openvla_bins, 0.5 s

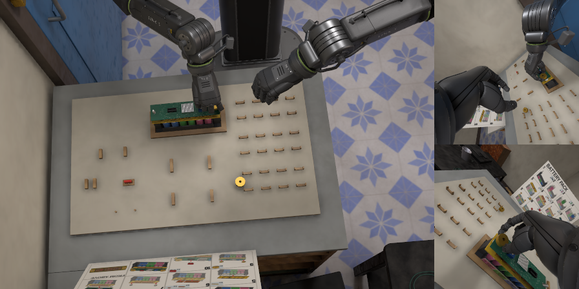R -8 -101 1353, 5 32 95, 20 92 -33, 4, tips 2 28 104, 25 51 106, 6 38 58, -8 35 52, -18 33 47. L 109 -111 1174, -7 44 89, 97 -19 17, 13, tips 12 -21 105, 13 -57 105, 6 -37 62, -8 -34 55, -18 -32 50. Base. Camera 1364, -6 -32 -95

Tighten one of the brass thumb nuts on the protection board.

128 128 128 128 128 128 0 132 128 126 125 129 128 128 128 128 128 128 128 128 128 128 128 128 128 128 128 128 42 128 128 128 128 128 128 128 128 128 128 128 128 128 128 128 128 128 128
